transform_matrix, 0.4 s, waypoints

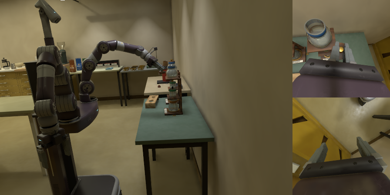R 139 -536 849, 0 0 -100, 52 85 1, 94. L 620 279 1070, 73 -24 -64, -31 -95 1, 16. Base. Camera 582 -1294 1303, -6 96 -27, 100 4 -8
right matrix: -0.852 0.523 0.002 0.139 0.523 0.852 0.005 -0.536 0.001 0.005 -1.000 0.849; gripper: 0.094
left matrix: 0.609 -0.306 0.732 0.620 -0.191 -0.952 -0.239 0.279 0.770 0.006 -0.638 1.070; gripper: 0.016
base: 0.000 0.000 0.000

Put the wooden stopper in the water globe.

right matrix: -0.852 0.523 0.003 0.139 0.523 0.852 0.005 -0.536 0.001 0.006 -1.000 0.849
left matrix: 0.624 -0.180 0.760 0.645 -0.110 -0.984 -0.143 0.286 0.773 0.006 -0.634 1.126; gripper: 0.010
